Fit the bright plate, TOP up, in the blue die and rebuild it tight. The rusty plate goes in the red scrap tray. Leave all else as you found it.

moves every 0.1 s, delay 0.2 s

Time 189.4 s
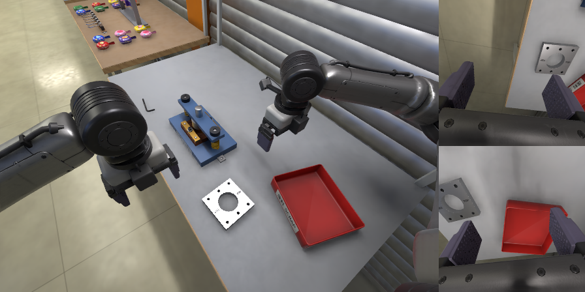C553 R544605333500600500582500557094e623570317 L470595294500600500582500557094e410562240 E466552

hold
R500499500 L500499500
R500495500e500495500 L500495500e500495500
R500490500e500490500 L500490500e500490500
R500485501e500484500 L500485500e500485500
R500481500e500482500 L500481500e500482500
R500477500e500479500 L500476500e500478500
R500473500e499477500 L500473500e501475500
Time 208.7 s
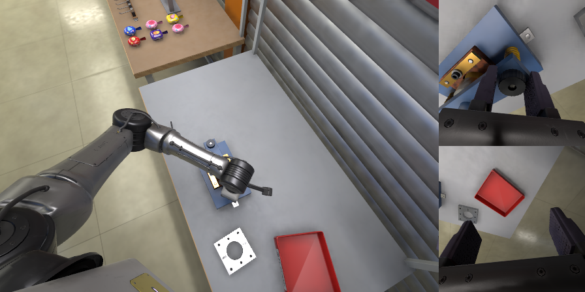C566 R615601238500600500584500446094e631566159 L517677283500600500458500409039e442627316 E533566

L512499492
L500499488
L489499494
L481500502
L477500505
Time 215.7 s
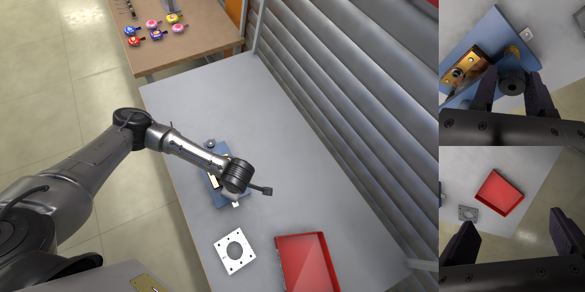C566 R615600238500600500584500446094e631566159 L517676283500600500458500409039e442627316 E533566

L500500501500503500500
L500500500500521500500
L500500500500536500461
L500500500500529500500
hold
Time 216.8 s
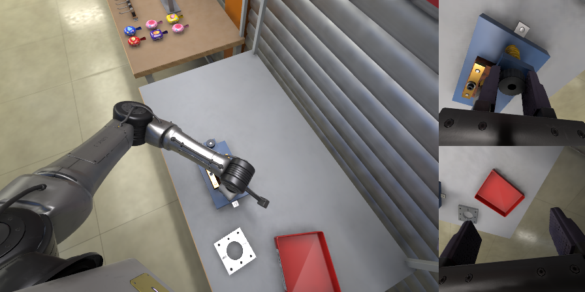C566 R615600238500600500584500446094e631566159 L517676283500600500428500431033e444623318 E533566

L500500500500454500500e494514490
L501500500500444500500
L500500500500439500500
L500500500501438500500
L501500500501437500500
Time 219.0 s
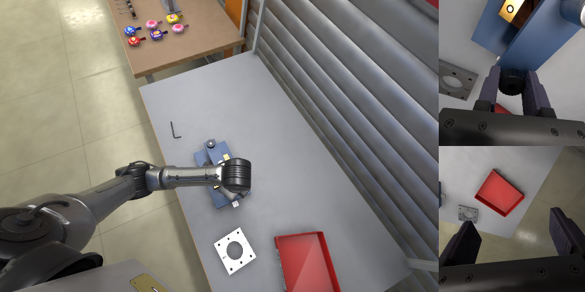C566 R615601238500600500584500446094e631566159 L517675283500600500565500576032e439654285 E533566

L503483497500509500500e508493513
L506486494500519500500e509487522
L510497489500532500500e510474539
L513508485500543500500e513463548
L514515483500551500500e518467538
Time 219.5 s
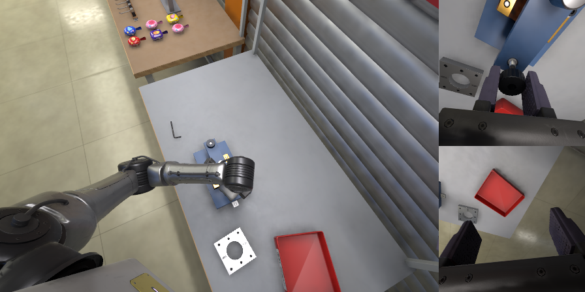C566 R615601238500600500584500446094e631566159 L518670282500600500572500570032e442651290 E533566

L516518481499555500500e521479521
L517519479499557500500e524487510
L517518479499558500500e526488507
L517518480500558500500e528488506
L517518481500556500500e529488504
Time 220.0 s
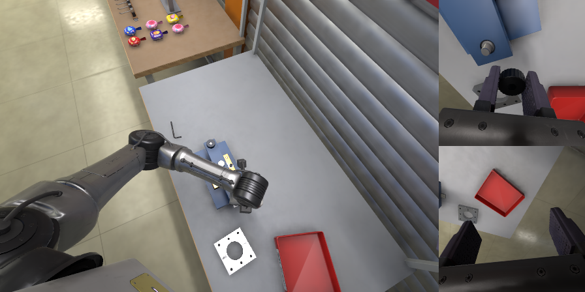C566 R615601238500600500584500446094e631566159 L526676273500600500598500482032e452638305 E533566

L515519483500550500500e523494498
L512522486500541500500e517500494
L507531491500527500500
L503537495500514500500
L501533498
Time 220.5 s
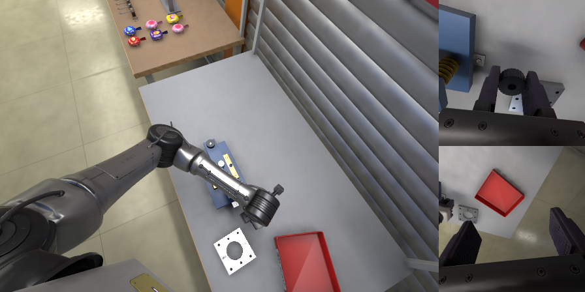C566 R615600238500600500584500446094e631566159 L534687263500600500544500410032e465634306 E533566

L500525499
L500517501
L500512501500500500513
L500506500
L500502500
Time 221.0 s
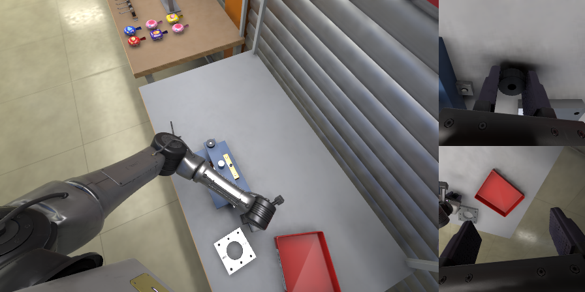C566 R615600238500600500584500446094e631566159 L535702262500600500533500405032e465638301 E533566

hold
hold
hold
hold
hold
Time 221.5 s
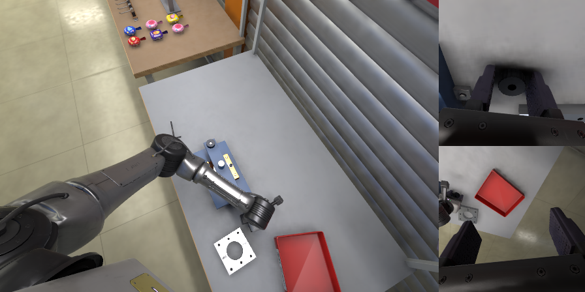C566 R615600238500600500584500446094e631566159 L535703262500600500532500405045e465639300 E533566

hold
L500492500
L500483500
L500470500
L499461501500501500500e502485514
L496455507500509500500e501477521
L493456515500518500500
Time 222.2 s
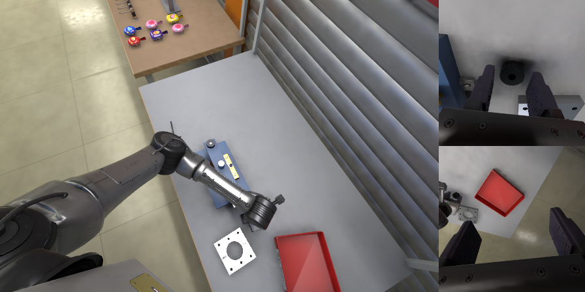C566 R615600238500600500584500446094e631566159 L535697262500600500533500405045e465637302 E533566

L487463523500528500500
L483472529500536500500
L479480536500544501500
L477485540500550501500
L475487542500553501500
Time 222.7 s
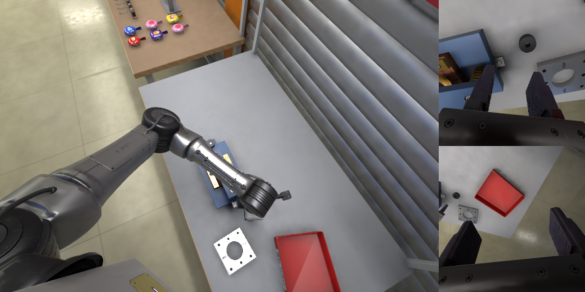C566 R615601238500600500584500446094e631566159 L530677271501600500495500400045e462623316 E533566

L475488542500554500500
L475488543499554500500e469461519
L475488543500554500500e469463515
L475487543500554500500e469466511
L475488542500554500500e469468508
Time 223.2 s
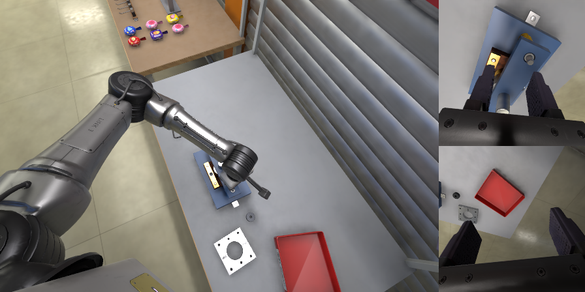C566 R615601238500600500584500446094e631566159 L517670292500600500417500444045e446603328 E533566

L476488542500554500500
L477488541500553500500
L478489538500549501500
L479491535501545500500
L484496528501536500500
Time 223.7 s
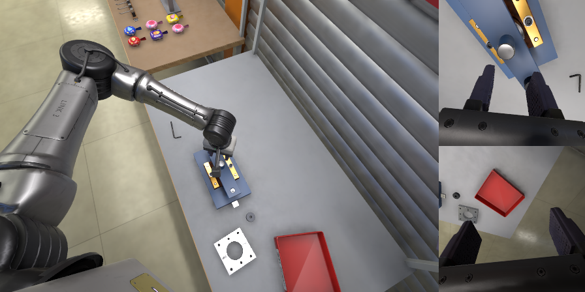C566 R615601238500600500584500446094e631566159 L506664312501600500404501528045e430587332 E533566

L488502520500526500500
L495509510500515500500
L498514504
L499511501
L500504500500500500500
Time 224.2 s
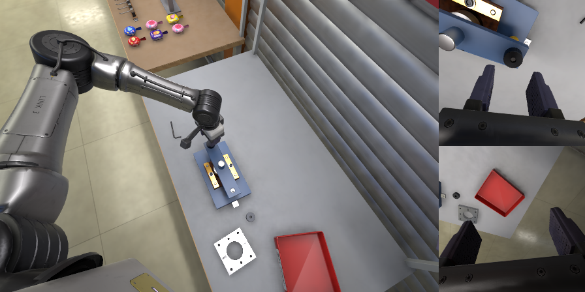C566 R615601238500600500584500446094e631566159 L497662327500600500441500581045e422583331 E533566

hold
L500500500
L500501500
L500508500
L500515500
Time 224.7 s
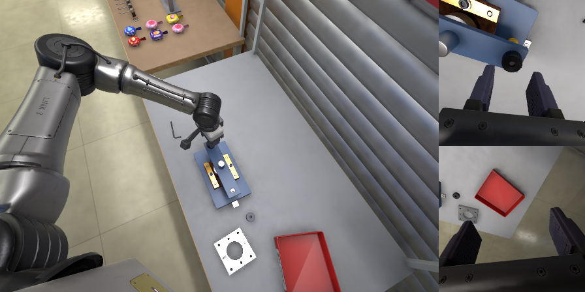C566 R615601238500600500584500446094e631566159 L496665327500600500442500582045e423584331 E533566

L500523500e508509500
L500526500
L500522500
L500515499500500500460
L501507500500500500460
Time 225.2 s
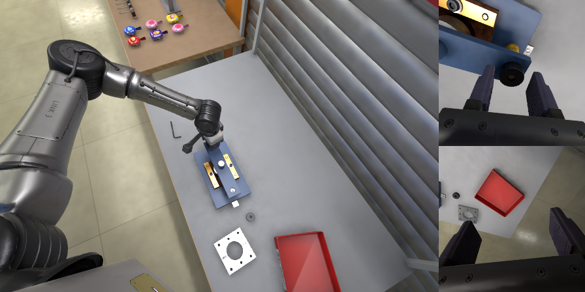C566 R615600238500600500584500446094e631566159 L496675327500600500442500581045e425588331 E533566

L500502500500500500460
L500500501
hold
hold
hold
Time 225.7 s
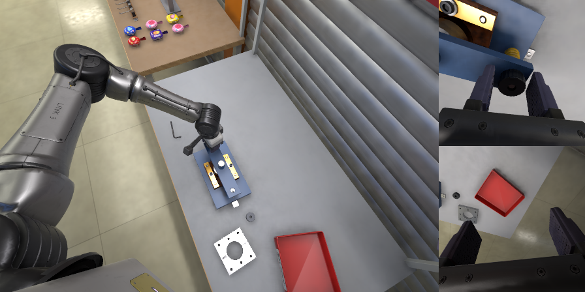C566 R615600238500600500584500446094e631566159 L497678327500600500442500581045e426590331 E533566

L500500499500500500464
hold
hold
L500500500500476500500
L500500500500452500500
L500500500500440500500
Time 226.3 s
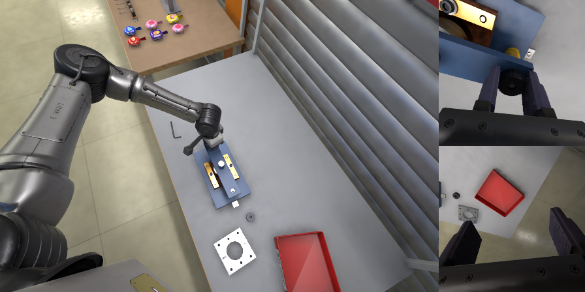C566 R615600238500600500584500446094e631566159 L497678327500600500442500581033e426590331 E533566

L500500500500439500500e495508497
L500500499500438500500
L500500499500437500500
L500500499500437500500e496509497
L500500499500438500500
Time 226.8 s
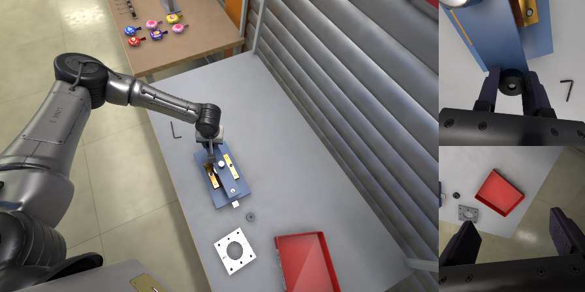C566 R615601238500600500584500446094e631566159 L497678327500600500400500508033e423595329 E533566

L500500500500438500500
L501500500500437500500
L501500500500438500500e497508497
L501500500500444500510
L501500500500465500506
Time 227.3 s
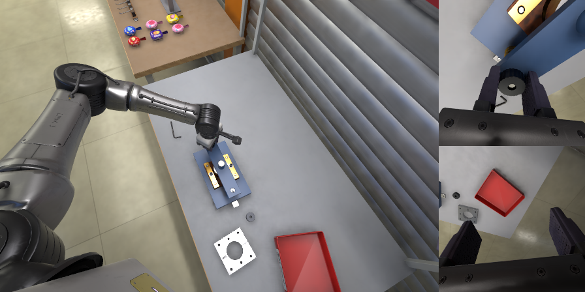C566 R615601238500600500584500446094e631566159 L496678327500600500450500413033e421600327 E533566

L501500500500486500500
hold
hold
hold
hold
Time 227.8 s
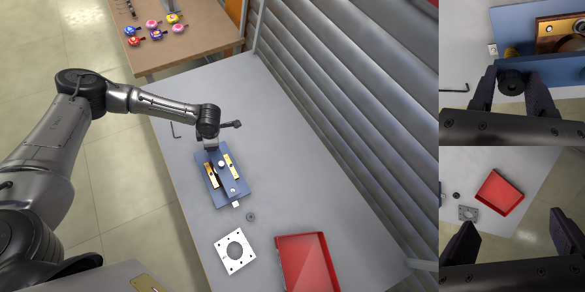C566 R615600238500600500584500446094e631566159 L497677327500600500513500401039e420602326 E533566

hold
L508500506
L515500509
L514499500
L506499490
L493500487
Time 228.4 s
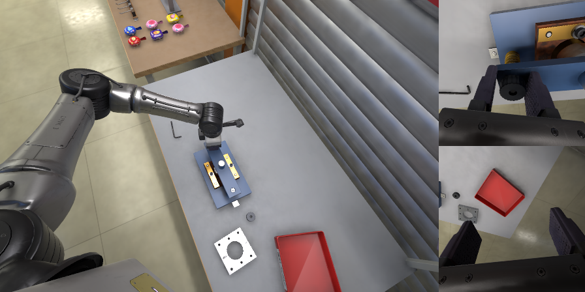C566 R615601238500600500584500446094e631566159 L500678329500600500513500401039e423602327 E533566

L483501491
L477501491
L477501492
L484502501
L493502511
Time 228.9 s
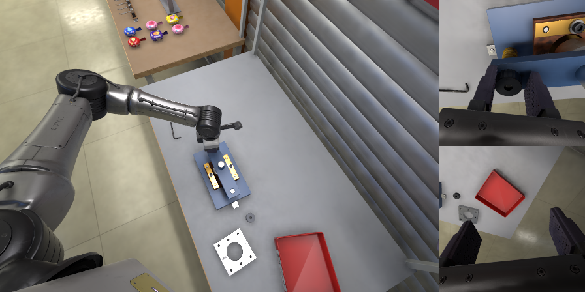C566 R615600239500600500584500446094e631566159 L496677326500600501513501401040e419602326 E533566

L505501513
L516499509e516499504
L523498509
L522498507
L515498499
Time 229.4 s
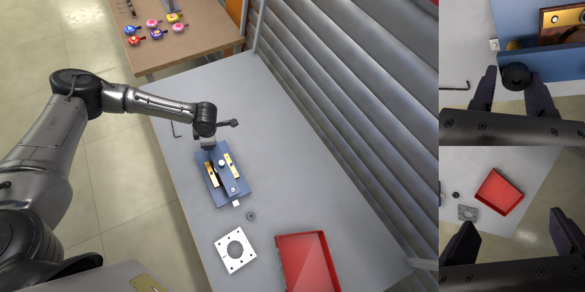C566 R615601238500600500584500446094e631566159 L495678328500600499512499401039e419602327 E533566

L506498489
L495499487
L484501491
L477501490
L478501493
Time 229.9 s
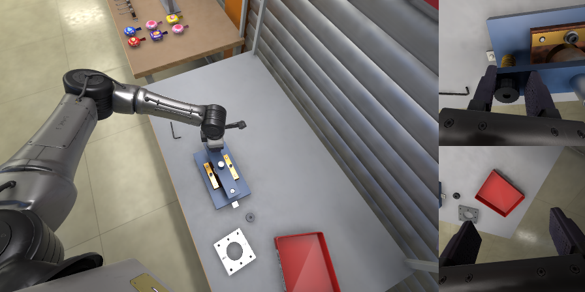C566 R615601239500600500584500446094e631566159 L500677327500600501513501401040e423603327 E533566

L485502501
L493502511
L505501513
L516499509
L523498509
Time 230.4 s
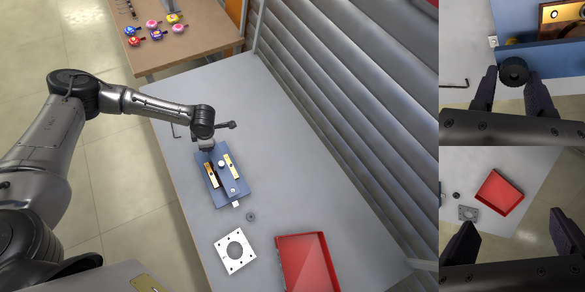C566 R615601238500600500584500446094e631566159 L492678328500600500513500401039e416601326 E533566

L523498508
L516498499e514500503
L507498489
L495498487
L484500491
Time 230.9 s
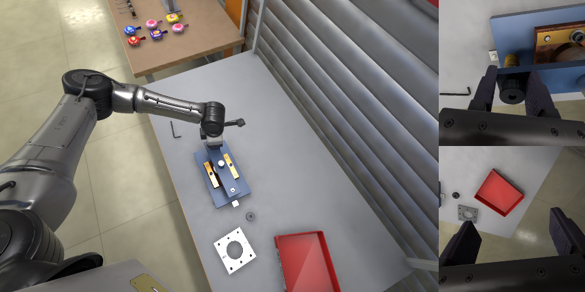C566 R615601238500600500584500446094e631566159 L500678329500600500513500401040e424603327 E533566

L477501491
L477502492
L484502501
L493502511
L506501513
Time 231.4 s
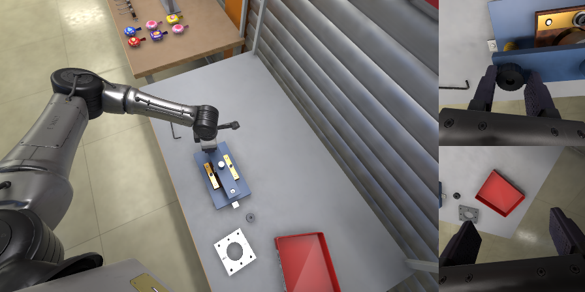C566 R615600239500600500584500446094e631566159 L494676326500600501513501401039e417601326 E533566

L517499509
L523498509
L522498507
L515498499
L506498489
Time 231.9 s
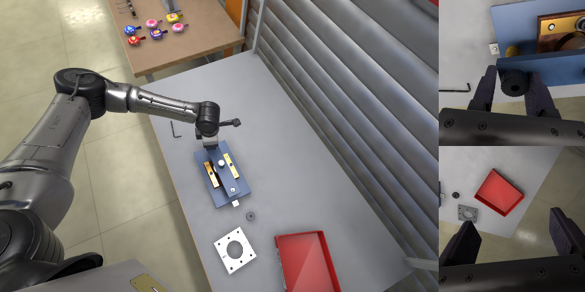C566 R615600238500600500584500446094e631566159 L497677328500600499512499401040e421602327 E533566

L495499487
L484501491e486495499
L477502491
L477502492
L484502501
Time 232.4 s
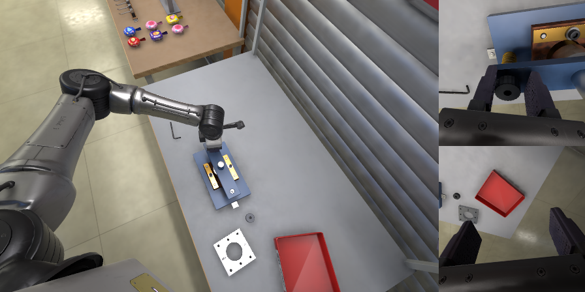C566 R615600239500600500584500446094e631566159 L498677326500600501513501401040e421602326 E533566

L493502511
L506501513
L517499509
L523498509
L522498507
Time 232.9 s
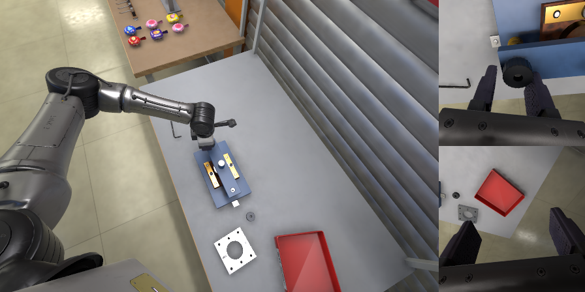C566 R615601238500600500584500446094e631566159 L493677328500600499512499401040e417601326 E533566

L515498499
L506498489
L495499487
L484501491
L477501490
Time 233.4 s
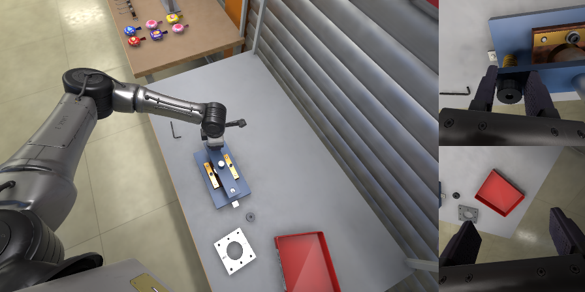C566 R615600238500600500584500446094e631566159 L501677327500600500513500401039e424602327 E533566

L478501493
L485502501
L493502510
L505501512
L516499509e516499504
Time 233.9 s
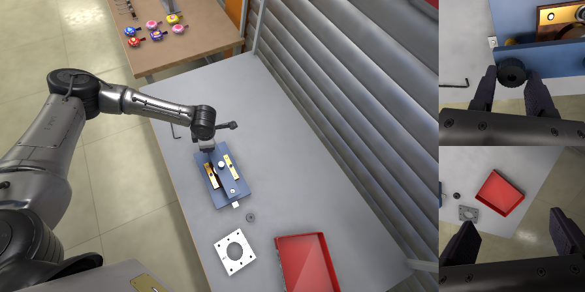C566 R615600238500600500584500446094e631566159 L493677326500600501513501401039e416601326 E533566

L522499509e521500505
L522498507
L515498498
L506498490
L494500487
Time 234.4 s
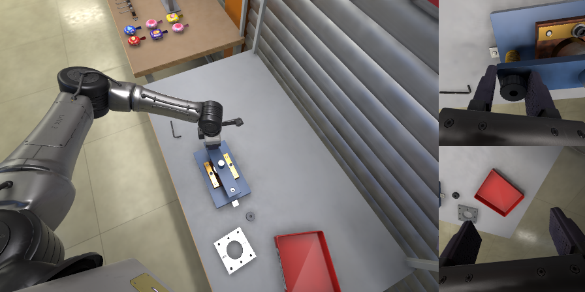C566 R615601238500600500584500446094e631566159 L499677329500600499512499401040e423601327 E533566

L484501491
L479501492
L479501493
L486501502
L495501511
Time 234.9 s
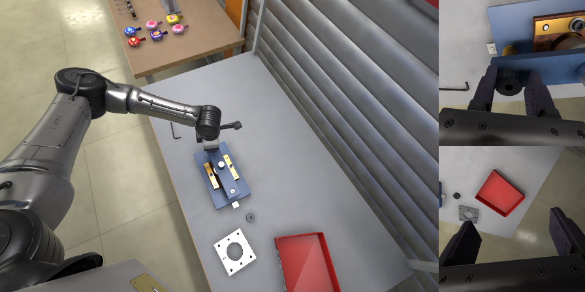C566 R615600239500600500584500446094e631566159 L496676326500600501513501401040e419601326 E533566

L507500508
L516499500
L513499498
hold
hold
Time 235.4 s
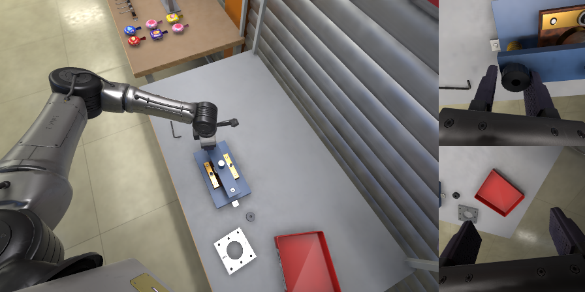C566 R615600238500600500584500446094e631566159 L495676328500600500513500401039e419601326 E533566

L500500500
hold
hold
L500500500500500500461
hold
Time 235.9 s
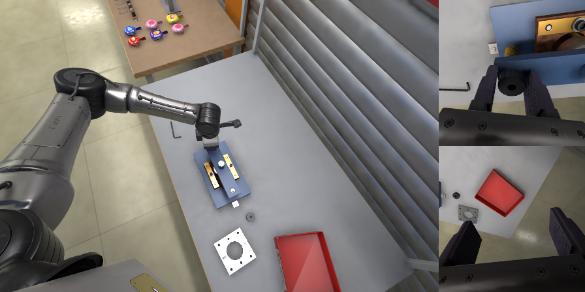C566 R615600238500600500584500446094e631566159 L497676327500600500513500401039e420602326 E533566

L500500500
hold
hold
hold
L500500500500490500500
L500500500500473500500e499502499
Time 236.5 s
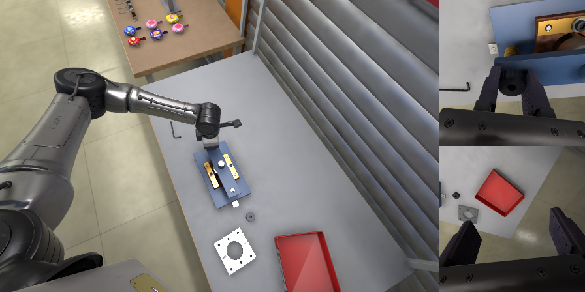C566 R615600238500600500584500446094e631566159 L497676327500600500513500401032e420602327 E533566

L500500500500456500500
L500500500500445500500
L500500500500440500500e497509496
L500500500500438500500
L500499500500438500500
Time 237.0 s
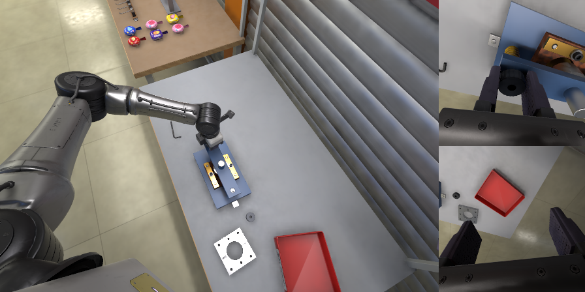C566 R615600238500600500584500446094e631566159 L497676327500600500555500416032e419604325 E533566

L500497500500438500500
L500497500500441500500e497507496
L500497500500448500500
L500498500500463500500
L500499500500481500500
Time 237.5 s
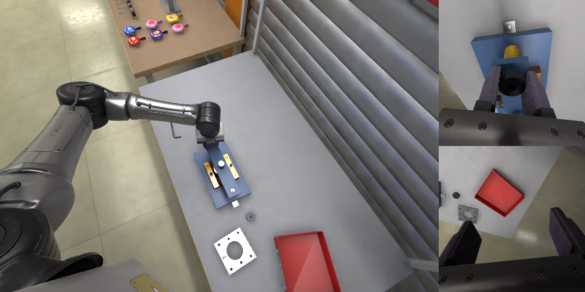C566 R615600238500600500584500446094e631566159 L497676327500600500598500522032e418609323 E533566

hold
hold
hold
L500492499
L500484500500502500500
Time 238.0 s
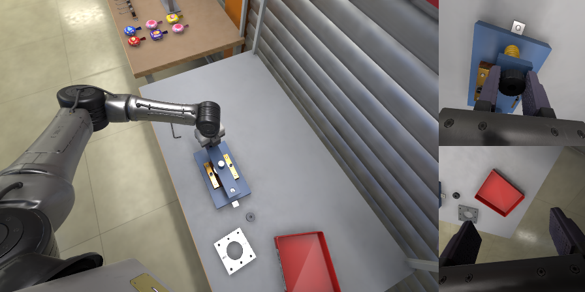C566 R615601238500600500584500446094e631566159 L497675327500600500584500554032e417611322 E533566

L501483506500509500500
L502488512500519500500
L503499519500532500500
L504511524500542500500e509493505
L505519528500550500500e513495505
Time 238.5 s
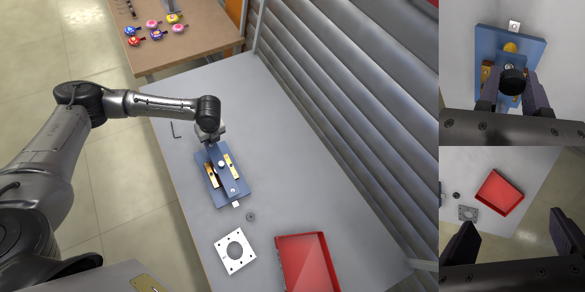C566 R615601238500600500584500446094e631566159 L497670329500600500591500542031e417608323 E533566

L506520531500555499500e516497505
L505521532500557500500e517499504
L505521532501556500500e519501503
L505524528501549500500e519504501
L504528522500540499500
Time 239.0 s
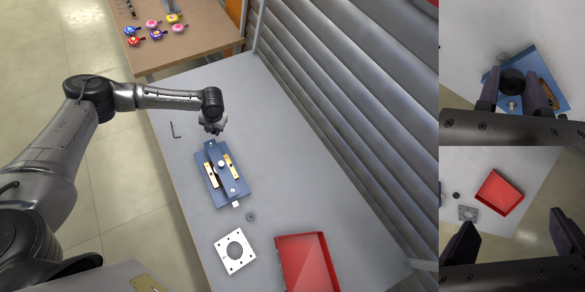C566 R615600238500600500584500446094e631566159 L499678344500600499590500456031e424606326 E533566

L502535513500525500500
L500541506500512500500
L500536501501504500500
L500526500
L500517500
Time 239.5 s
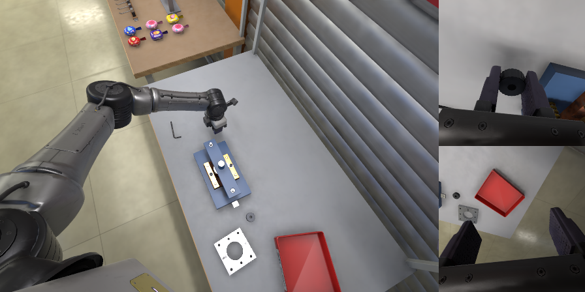C566 R615600238500600500584500446094e631566159 L501695354500600499549500413031e434612325 E533566

L500512500500500500514
L500506500
hold
hold
hold
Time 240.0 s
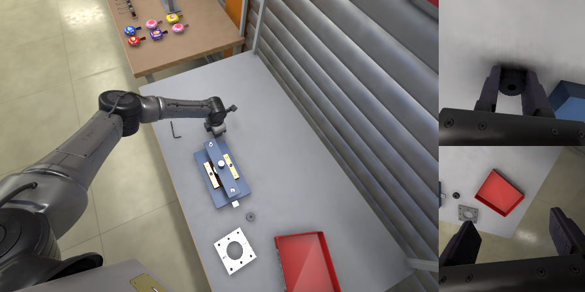C566 R615600238500600500584500446094e631566159 L501703354500600500548500412031e437616322 E533566

hold
hold
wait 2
L500492500
L500482500
L500467500e488480509
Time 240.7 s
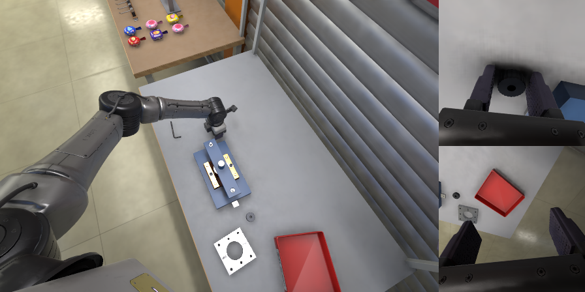C566 R615600238500600500584500446094e631566159 L501704354500600500548500412045e438617322 E533566

L500455498
L501450492
L502452483499501500495
L503459471499502500500
L505466460
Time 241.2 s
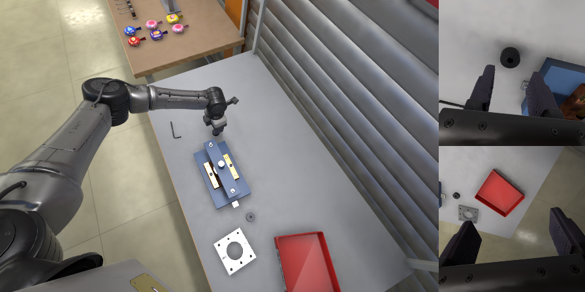C566 R615601238500600500584500446094e631566159 L501686353500600501548501413045e431607326 E533566

L506475449500502500500e492491502
L508481441500503500500
L507484438
L507485439499502500500
L506487447499503500500
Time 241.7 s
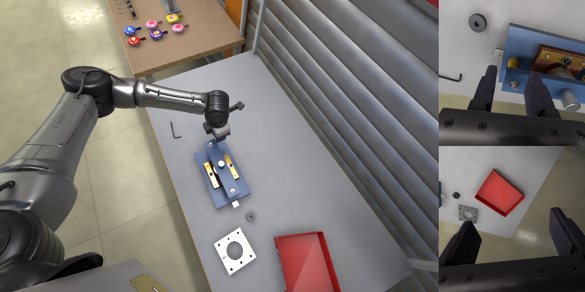C566 R615601238500600500584500446094e631566159 L504669331500600501545501411040e425601328 E533566

L505491458
L504497473
L502502485
L501503494
hold
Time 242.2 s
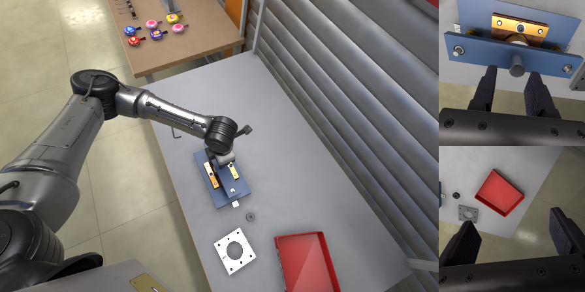C566 R615601238500600500584500446094e631566159 L507664307500600501542500409040e429604327 E533566

hold
hold
L500509500500501500500
L500518501e502505498
L500526500e503508497
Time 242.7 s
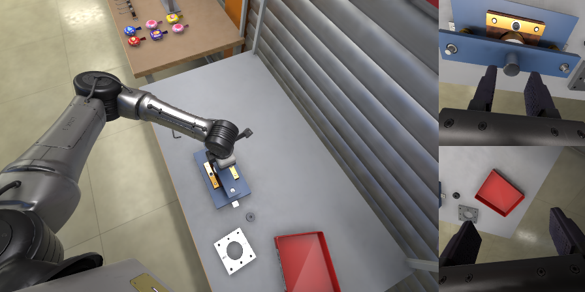C566 R615601238500600500584500446094e631566159 L507665305500600500542500409040e429605327 E533566

L500528500
L499523500
L500514500500500500460
L500507500
hold
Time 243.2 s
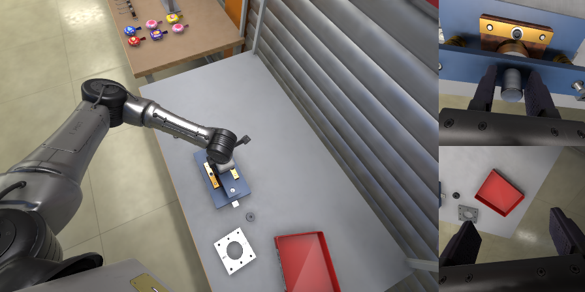C566 R615601238500600500584500446094e631566159 L507677305500600500542500409040e430609325 E533566

L500500500
hold
hold
hold
hold
